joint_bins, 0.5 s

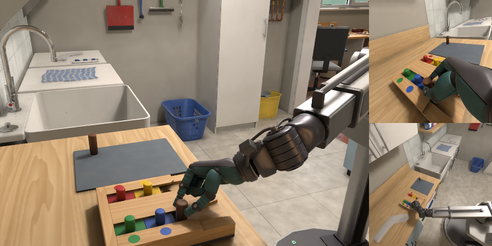R joints -32 84 125 -55 -54 133, 751 290 944, 66 32 -68, 45 -89 2, 3, tips 16 30 122, 16 63 122, 7 33 70, -8 29 64, -17 31 56. Torso joints 632. Base. Camera 874 807 1339, -21 -90 -38, -97 23 0

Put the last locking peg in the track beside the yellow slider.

128 128 128 128 128 128 47 126 115 130 128 138 130 128 128 128 128 128 128 128 128 128 128 128 128 128
